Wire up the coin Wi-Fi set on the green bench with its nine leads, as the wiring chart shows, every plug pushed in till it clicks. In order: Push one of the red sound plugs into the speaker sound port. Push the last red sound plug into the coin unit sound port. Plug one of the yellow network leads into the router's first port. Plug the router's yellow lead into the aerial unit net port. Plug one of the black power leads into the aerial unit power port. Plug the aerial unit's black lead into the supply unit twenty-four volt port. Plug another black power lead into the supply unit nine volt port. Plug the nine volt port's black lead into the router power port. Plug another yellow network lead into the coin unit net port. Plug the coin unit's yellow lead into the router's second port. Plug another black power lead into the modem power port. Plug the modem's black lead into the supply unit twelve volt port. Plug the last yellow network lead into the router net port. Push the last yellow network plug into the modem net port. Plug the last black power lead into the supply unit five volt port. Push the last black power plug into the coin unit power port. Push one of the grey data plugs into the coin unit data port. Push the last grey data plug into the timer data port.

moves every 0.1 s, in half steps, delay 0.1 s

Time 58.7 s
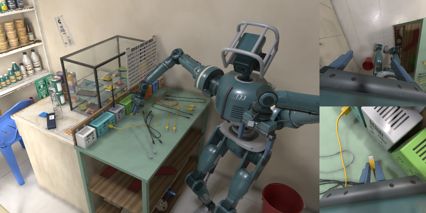C532 R456742611462591482456500590014e533645641 L593661434500600500443500582110e667614426

R501480468500550500500
R501486466500552500500
R501494460500560500500
R496500454500568502500
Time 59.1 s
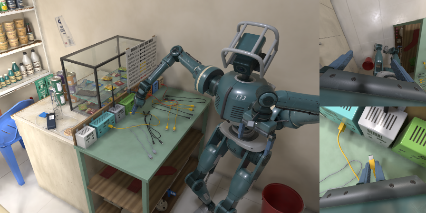C532 R457738604458591497492500600014e530647640 L593661434500600500443500582110e667614426

R486510453500572502500
R471522464498566502500
R451534490500550502500
R443538511500534502500
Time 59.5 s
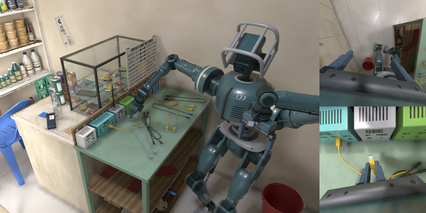C532 R452741596461591516540501592014e521664635 L593661434500600500443500582110e667614426

R451526518500516500500
R467514517
R481506510
R490502505
